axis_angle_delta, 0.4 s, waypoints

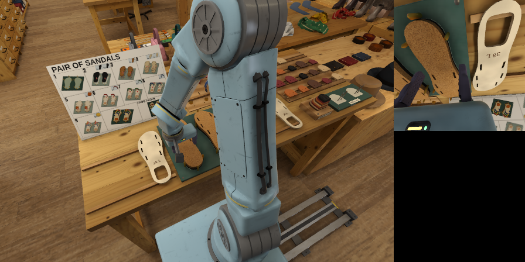R 393 54 58, 1 -1 -100, -6 100 -1, 72. Base. Camera 9 151 625, 58 -28 -77, -43 -90 0

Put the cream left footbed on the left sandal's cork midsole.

position: 0.1 11.2 -0.5; rotation: 0.55 0.48 -0.68 1.4
base: 0.0 0.0 0.0
